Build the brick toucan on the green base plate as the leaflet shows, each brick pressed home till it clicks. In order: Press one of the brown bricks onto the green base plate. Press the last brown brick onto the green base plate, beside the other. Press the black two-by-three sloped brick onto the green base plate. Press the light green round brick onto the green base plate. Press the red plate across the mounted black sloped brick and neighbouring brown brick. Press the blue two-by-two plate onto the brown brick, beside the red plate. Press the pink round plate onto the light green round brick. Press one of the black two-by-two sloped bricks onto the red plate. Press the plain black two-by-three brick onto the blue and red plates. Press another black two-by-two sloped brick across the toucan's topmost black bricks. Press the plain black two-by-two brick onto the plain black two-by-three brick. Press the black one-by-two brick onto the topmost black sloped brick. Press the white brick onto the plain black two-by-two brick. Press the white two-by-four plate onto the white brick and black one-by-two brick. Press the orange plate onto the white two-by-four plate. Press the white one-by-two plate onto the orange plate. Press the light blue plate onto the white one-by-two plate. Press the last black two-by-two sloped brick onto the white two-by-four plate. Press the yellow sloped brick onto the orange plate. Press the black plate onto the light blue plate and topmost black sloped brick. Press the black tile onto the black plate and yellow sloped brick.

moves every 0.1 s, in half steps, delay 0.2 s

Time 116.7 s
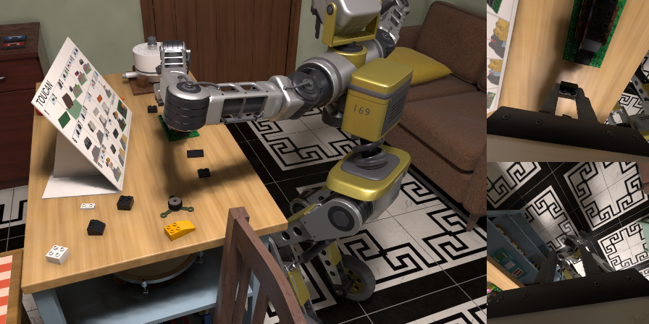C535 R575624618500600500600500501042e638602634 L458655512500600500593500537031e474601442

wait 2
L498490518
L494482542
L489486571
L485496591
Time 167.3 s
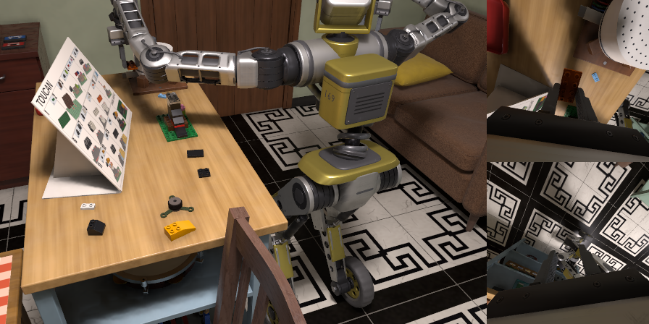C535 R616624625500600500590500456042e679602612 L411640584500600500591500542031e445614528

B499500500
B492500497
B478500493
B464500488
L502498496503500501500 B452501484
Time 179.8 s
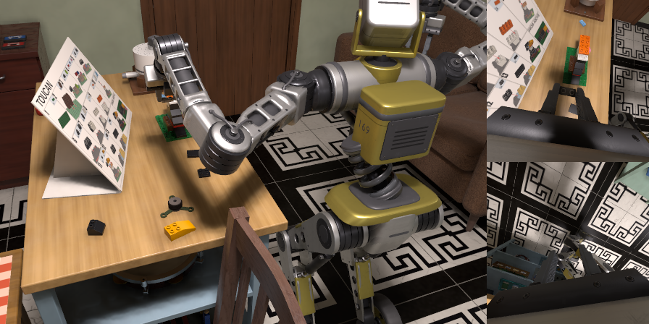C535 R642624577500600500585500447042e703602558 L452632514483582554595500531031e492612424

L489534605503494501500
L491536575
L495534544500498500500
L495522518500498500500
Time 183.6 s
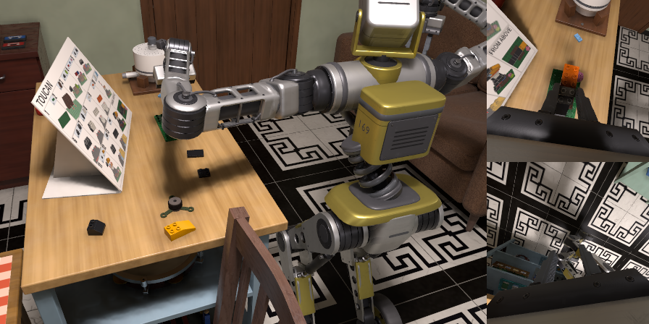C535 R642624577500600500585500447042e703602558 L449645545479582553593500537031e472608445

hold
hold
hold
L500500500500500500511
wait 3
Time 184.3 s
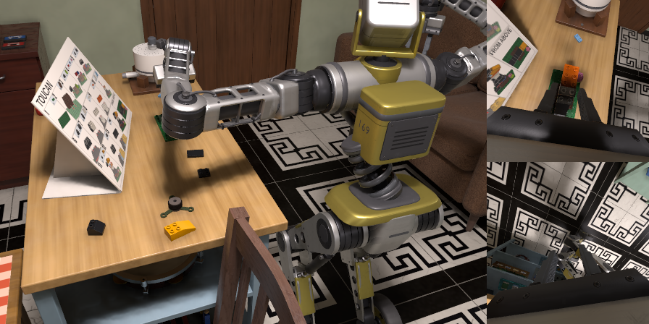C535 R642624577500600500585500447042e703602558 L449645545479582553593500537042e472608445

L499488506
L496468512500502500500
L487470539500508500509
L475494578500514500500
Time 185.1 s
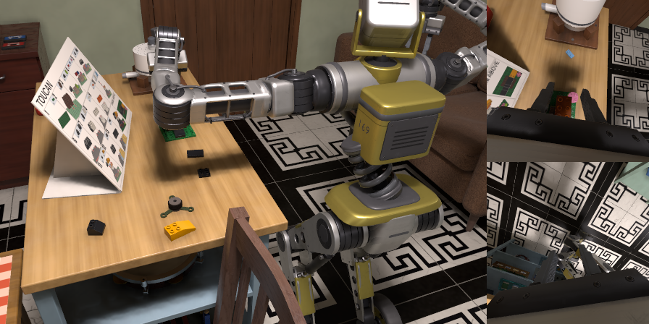C535 R642624578500600500585500447042e703602558 L443643564486582555597500525051e464611461

L464552607501526502500e493524610
L468556594501524502500
L475550571501518502500
L485546543501510502500
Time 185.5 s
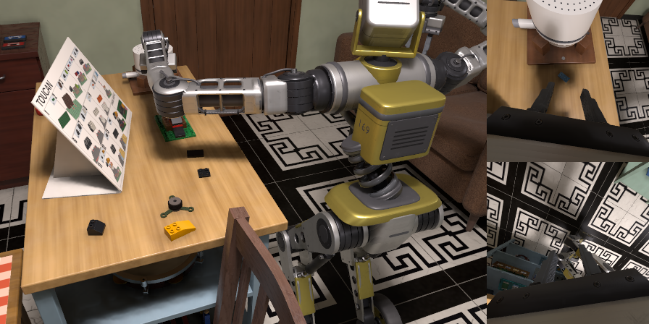C535 R642624577500600500585500447042e703602558 L435655589499582557600500502051e460619491

L491530520
L497514507
hold
hold
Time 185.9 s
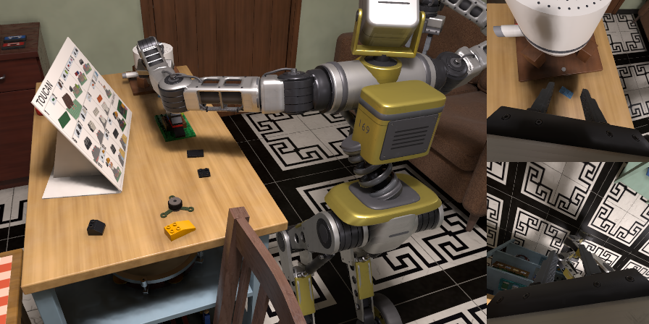C535 R642624577500600500585500447042e703602558 L433662595501582557600500498051e461621498

hold
L500520500500502500500
L501538502500504500500
L501540502
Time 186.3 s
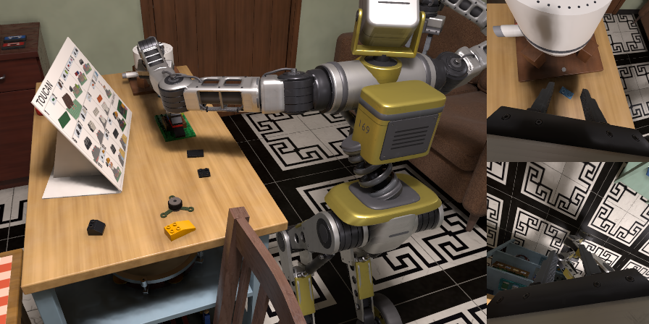C535 R642624577500600500585500447042e703602558 L433663595501582557600500498051e461622498

L501530502
hold
L500506500
hold
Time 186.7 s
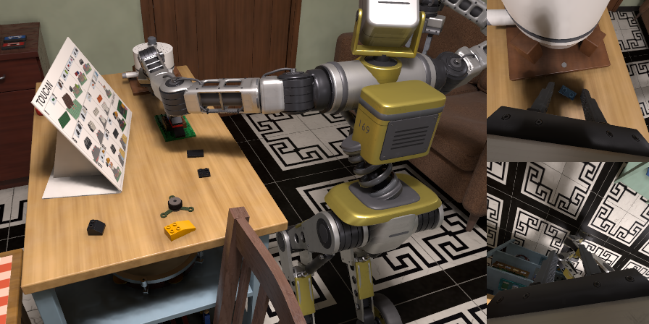C535 R642624577500600500585500447042e703602558 L433670596502582557600500496051e462624499

L500500500500500500468
hold
hold
hold
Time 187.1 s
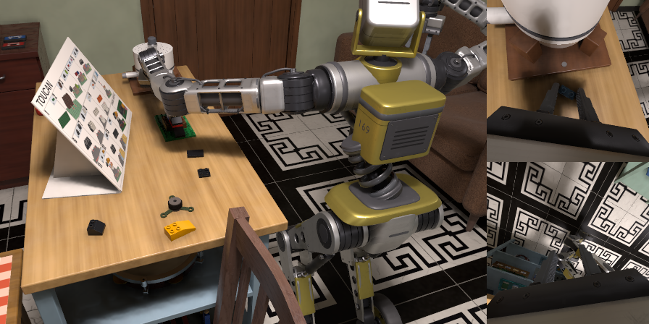C535 R642624577500600500585500447042e703602558 L433670596502582557600500496031e462624499

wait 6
L500500500500500500510
L500500500500500500508
hold
hold
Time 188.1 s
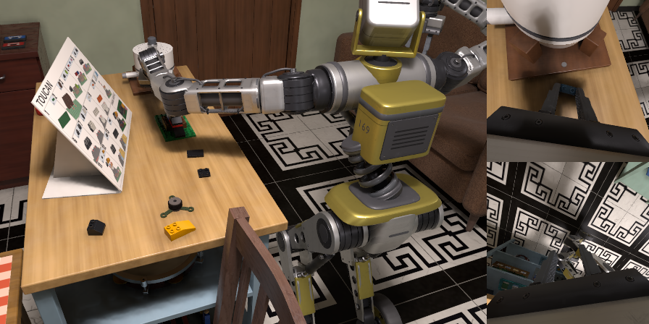C535 R642624577500600500585500447042e703602558 L433670596502582557600500496041e462624499

L499500503
L500500507
L501500509
hold
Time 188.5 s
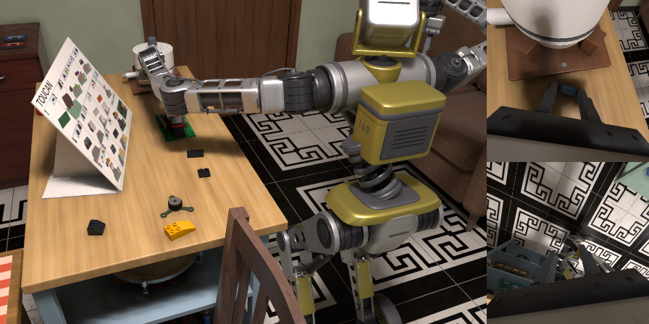C535 R642624577500600500585500447042e703602558 L433670596502582557600500496039e462624499

hold
L500500500500500500480
hold
hold
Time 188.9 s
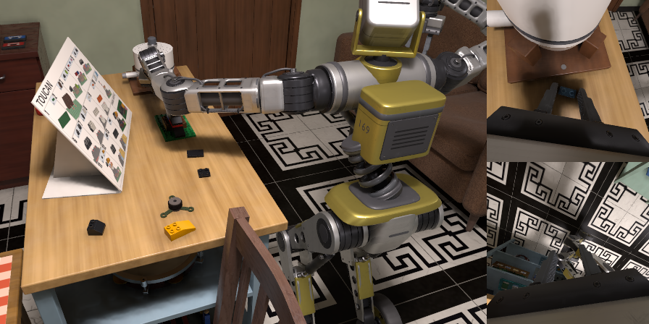C535 R642624577500600500585500447042e703602558 L433670597502582557600500496037e462624500

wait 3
L506474501
L515448505
L541428509500502500500
L570422516500506500500
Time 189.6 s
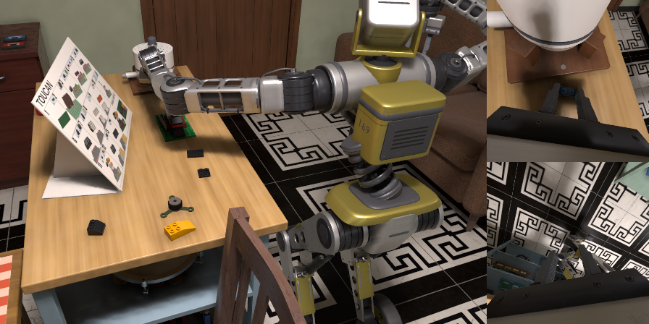C535 R642624577500600500585500447042e703602558 L434667597502582557600500496031e462623500

L588422522500506500500
L596426523499506498500
L600428526499508498500
L603430526500510500500
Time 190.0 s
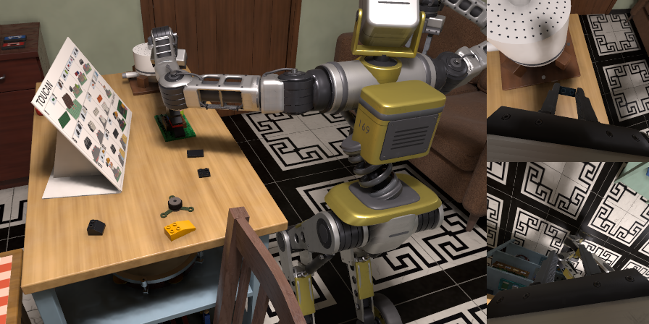C535 R642624577500600500585500447042e703602558 L447652600503582557600501493031e461619500

L605432525500510500500
Re498500501 L605432525502508499500e513472542
L603430526502508499500e517468548
L602434525500508500500e522468552
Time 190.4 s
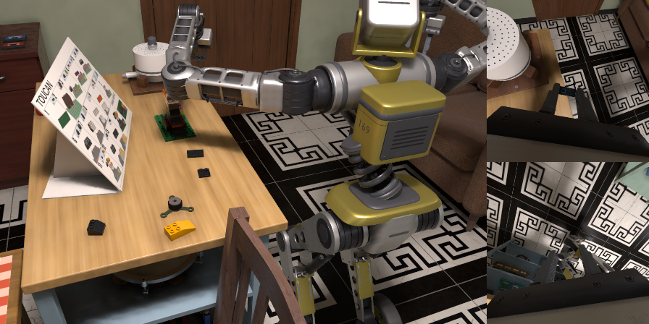C535 R642624577500600500585500447042e703602558 L469637606507582557599500487031e463615507

L599444524500506500500
L591456522500504500500
L566480517499504498500
L540502510
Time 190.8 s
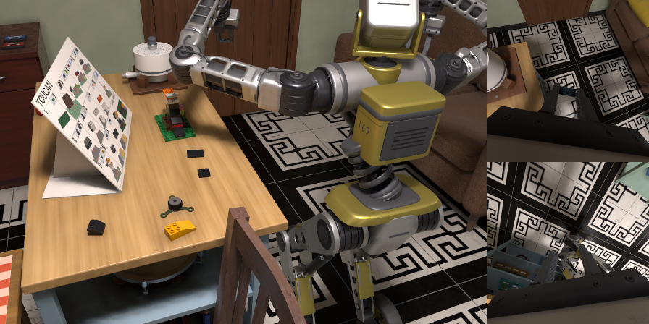C535 R642624577500600500585500447042e703603558 L491623611510582557598500482031e467608518

L518508505
hold
hold
hold
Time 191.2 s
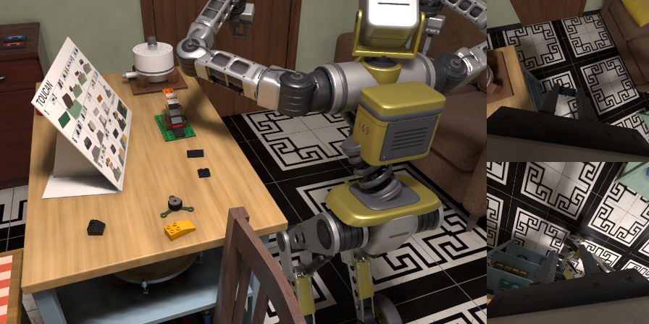C535 R642624577500600500585500447042e703603558 L501621614511582556598500480031e470607523

B501500503
B501500513
B500500526
L499500498 B500500540
R497500499 L498500497 B500500551
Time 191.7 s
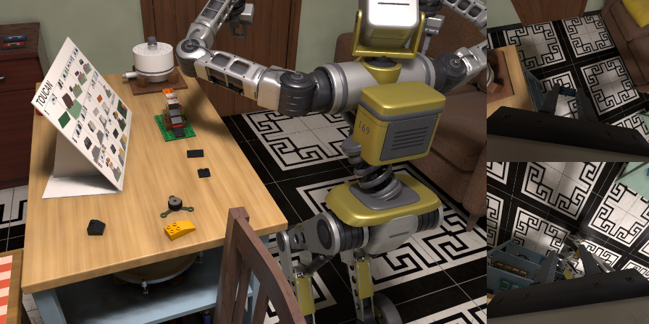C535 R640624579500600500586500449042e700603562 L498621612510582556599500483031e469607518

B500500561
R498500501 B500500568
B500500572
L500500500 B500500574
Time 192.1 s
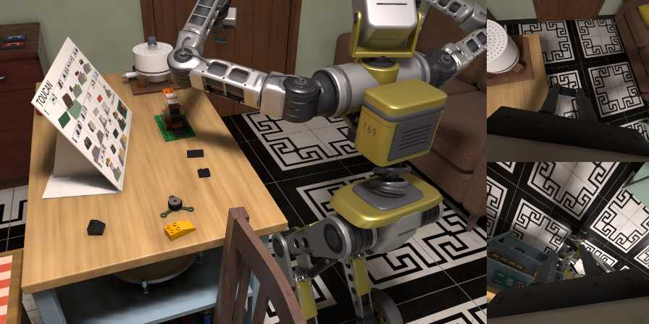C535 R627624585500600499592500461042e690602576 L482621598502582557600500497031e466607503

B500500573
B500500569
L500500500 B500500562
B500500553
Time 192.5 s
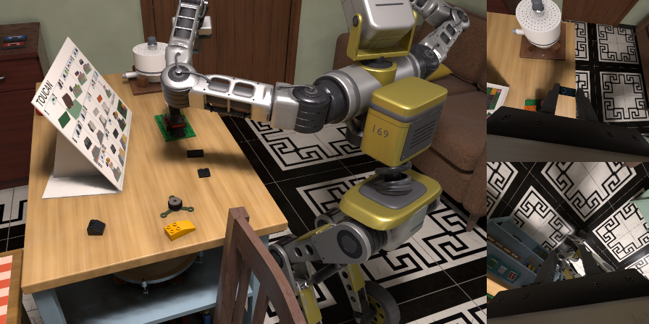C535 R602624591500600499599500485042e663602599 L459621567488582556598499521031e468607468

B500500541
L501500502 B500500529
R503500501 B500500516
L502500503
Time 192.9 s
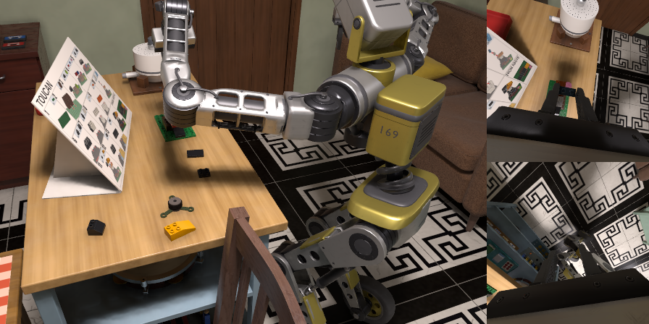C535 R588624591500600499600500499042e650602607 L450621549481582554594499534031e471607455

hold
hold
hold
hold
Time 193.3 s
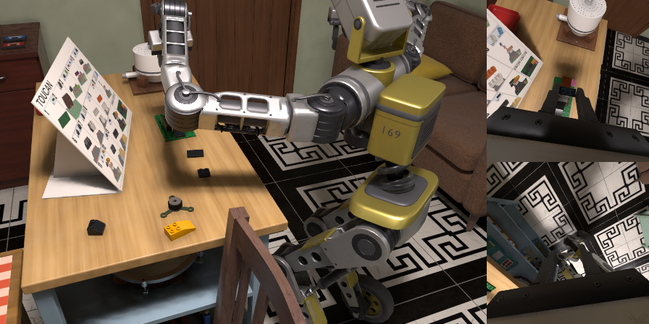C535 R586624591500600500600500502042e647603608 L449621545479582553593500537031e472607452

L500524500
L501552502
L503574501500502500500
L502580499
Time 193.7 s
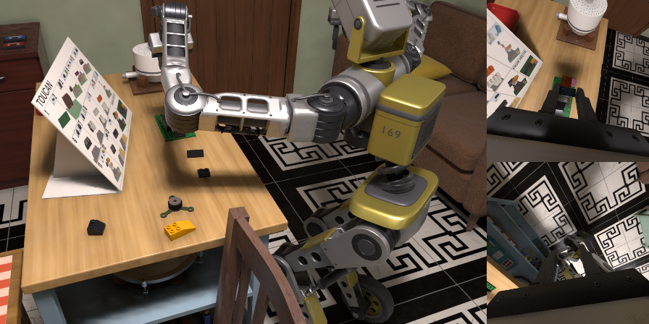C535 R586624591500600500600500502042e647603608 L449625545479582553593500537031e472608451

L502568499
L500546500
L501522502
hold
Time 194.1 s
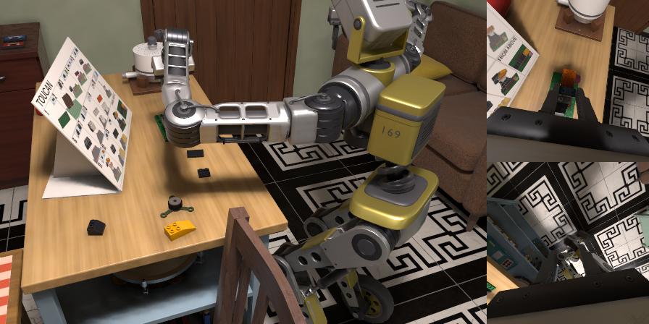C535 R586624591500600500600500502042e647603608 L449640545480582553593500536031e472615448

hold
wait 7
L502502499
hold
hold
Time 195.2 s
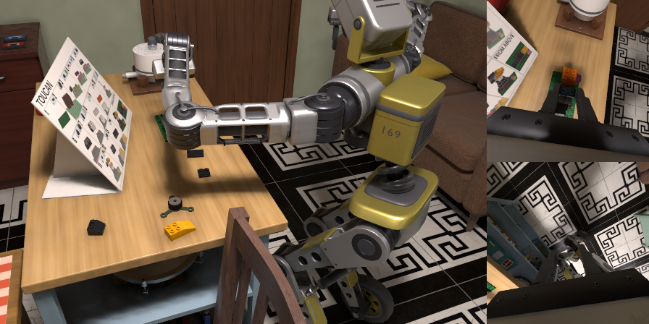C535 R586624591500600500600500502042e647603608 L449641545479582553593500536031e472616448

hold
L501500497509500518500
L504500495518500531500
L506502494515502523500
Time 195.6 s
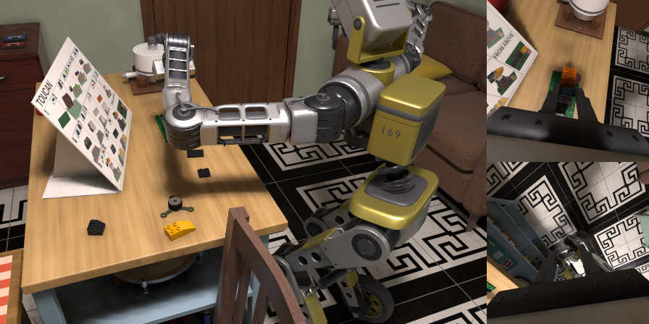C535 R586624591500600500600500502042e647603608 L449641545478581554593501536031e472616447

L503506498
L497504499
L494502499
L494502502
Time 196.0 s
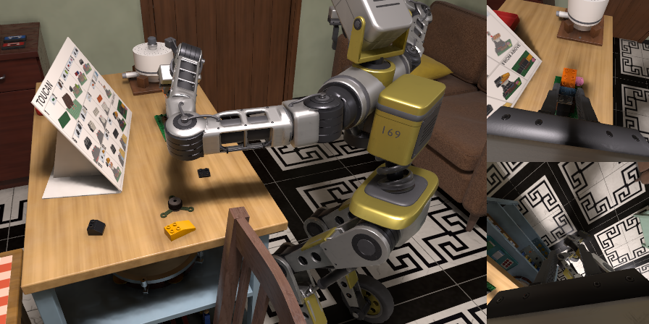C535 R586624591500600499600500502042e647603608 L450642544468573561593511536031e473618441

L496502505
L498502504496498493500
L498504501491498487500
L498504501488500482500
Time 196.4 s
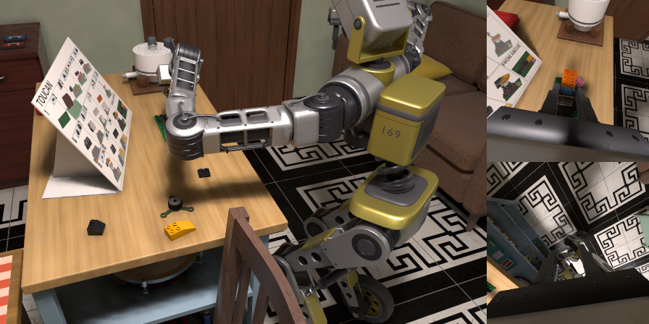C535 R586624591500600500600500502042e647603608 L449642545469574560593509537031e473618442

L500506500487500480500
L502518499487500484500
L503530498492500491500
L503526498495500496500
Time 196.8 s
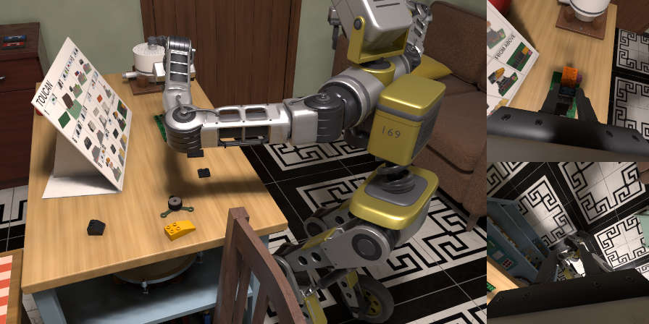C535 R586624591500600500600500502042e647603608 L449643545478581554593501536031e472617446

L503524498
L502510499499500498500
L500500500500500500500
L501496502501500502500
hold
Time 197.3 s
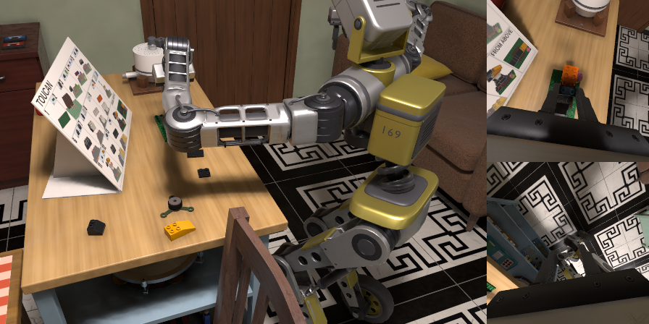C535 R586624591500600499600500502042e648603608 L449644545480582553593500536031e472617447

hold
hold
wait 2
L499500498500500500511
hold
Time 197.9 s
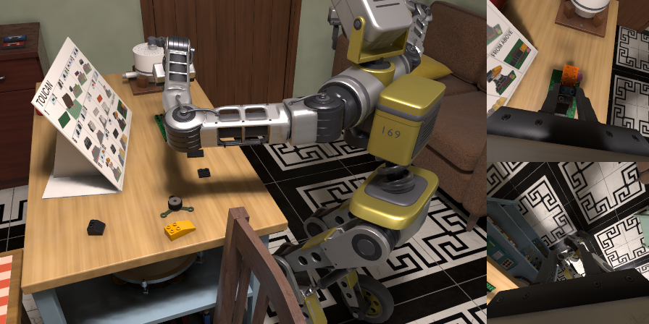C535 R586624591500600500600500502042e647603608 L449644545479582553593500536031e472617447

L500500500
hold
L498488497
L496466491500498500500
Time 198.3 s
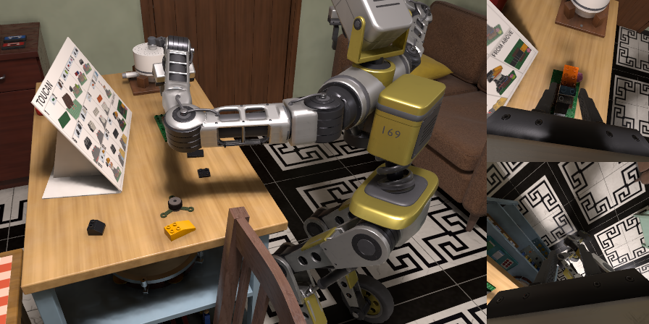C535 R586624591500600500600500502042e647603608 L449644545479582553593500536042e472617447

L490460463496492498510
L480474422492486495500
L470494391490478495500e516484425
L468508380488474493500
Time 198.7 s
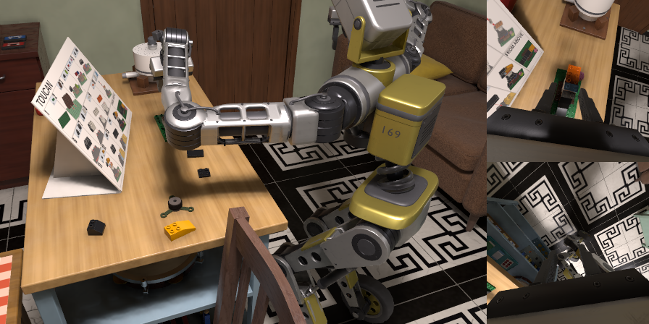C535 R586624591500600499600500502042e647603608 L448638539478583551592500540052e472615445

L468516378487470492500
L470520376483466489500
L469522375482462488500
L470522376484460486500
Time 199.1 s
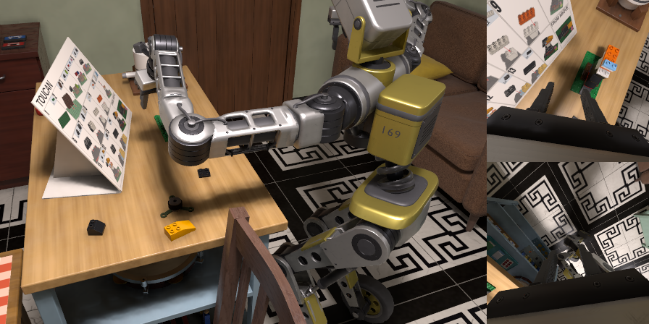C535 R586624591500600499600500502042e648603608 L440640509473590535579500561052e478613426

L470520376486460485500
L470520376486460483500
L473520377488460482500
L473520377488460482500
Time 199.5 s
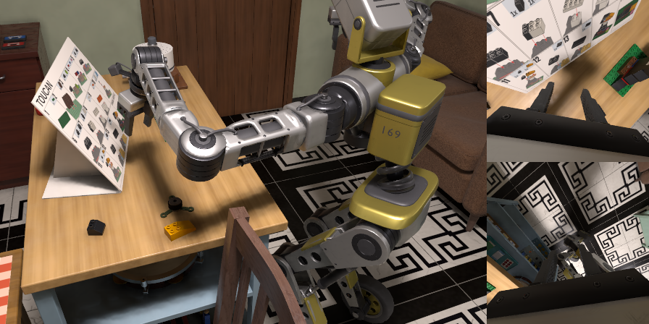C535 R586624591500600499600500502042e648603608 L434644486475595520561500580052e482613417

L474520379491460482500
L474520379491462482500
L472520380494464483500
L473522382495468484500
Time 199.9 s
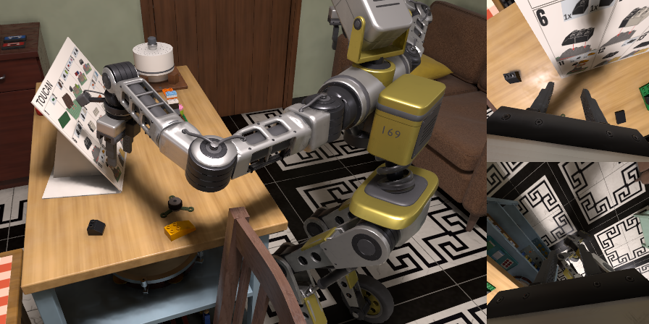C535 R586624591500600499600500502042e648603608 L428649455486599505531499595052e488614408

L475528388496472486500
L478532400497476488500
L483534423499482491500
L488534453500488496500
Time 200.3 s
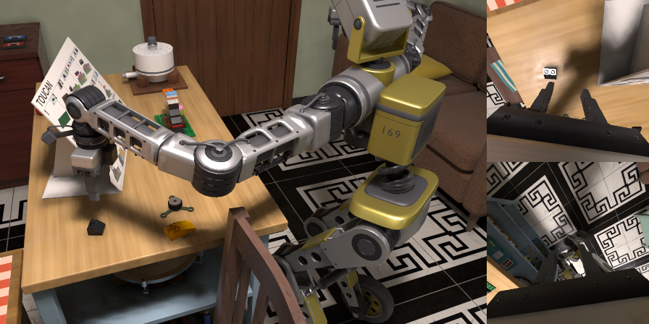C535 R586624591500600500600500502042e648603608 L423654434496600501511500599052e490614406

L494526476499494498500
L497512492
hold
hold
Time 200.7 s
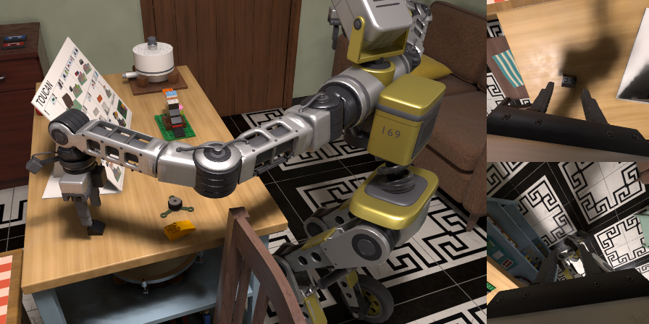C535 R586624591500600500600500502042e648603608 L421660424500600501503499600052e490615406

hold
hold
L498526504500494500500
L497550507500488500500
L498554504499490498500
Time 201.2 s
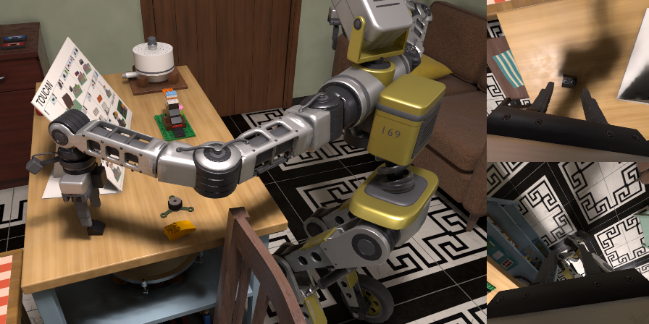C535 R586624591500600500600500502042e647603608 L421660424499600500503500600052e490615406

L499542503
L500524500
L500508500
hold
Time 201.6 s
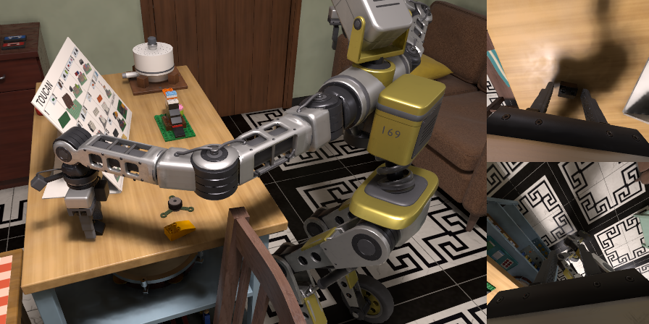C535 R586624591500600500600500502042e647603608 L420671425500600500497500600052e490616407

L500500500501500502467
hold
hold
hold
